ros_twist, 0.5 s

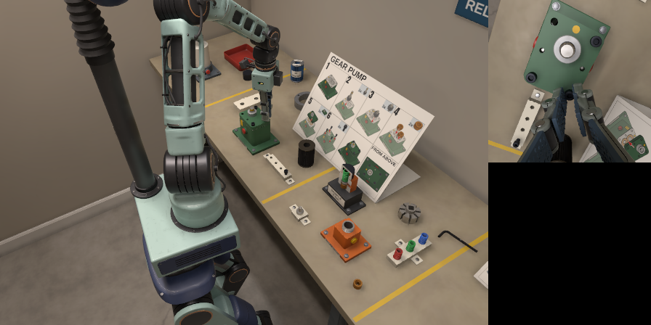R 359 318 984, 0 1 -100, 67 74 0, 12. Base. Camera -48 -648 1805, 22 67 -71, 93 -37 -6

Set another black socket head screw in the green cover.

twist: {linear: {x: 0.001, y: -0.001, z: 0.000}, angular: {x: 0.00, y: 0.00, z: -2.05}}
gripper: {position: 0.000}
cmd_vel: {linear: {x: 0.000, y: 0.000}, angular: {z: 0.000}}
